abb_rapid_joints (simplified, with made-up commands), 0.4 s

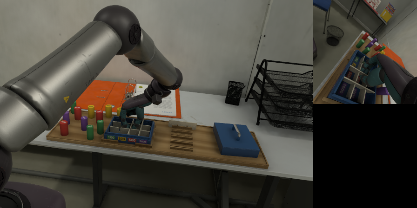R joints 31 67 -1 55 -141 -78 53, 598 -200 47, 2 6 -100, 18 98 6, 7, tips 15 35 124, 24 57 126, 7 57 125, -10 43 56, -22 42 51. Torso joints 626. Base. Camera -205 -222 538, 90 -7 -44, -4 -100 8
MoveAbsJ [31.4,67.5,-0.7,54.9,-141.0,-77.8,52.8], v10, fine, tool0;
g_MoveTo 7.3;
Set_thumb [15.1,34.7,124.2];
Set_index [24.1,56.8,125.7];
Set_middle [6.5,57.2,125.4];
Set_ring [-10.5,43.1,56.0];
Set_little [-22.2,41.8,51.2];
Set_torso [626.1];
Set_base [0.0,0.0,0.0];

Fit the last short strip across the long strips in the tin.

MoveAbsJ [31.4,66.8,-0.7,55.3,-140.8,-77.8,53.3], v10, fine, tool0;
g_MoveTo 13.8;
Set_thumb [15.1,32.7,124.2];
Set_index [24.1,61.0,125.4];
Set_middle [6.5,61.7,125.6];
Set_ring [-10.4,41.1,63.5];
Set_little [-22.1,39.9,56.2];
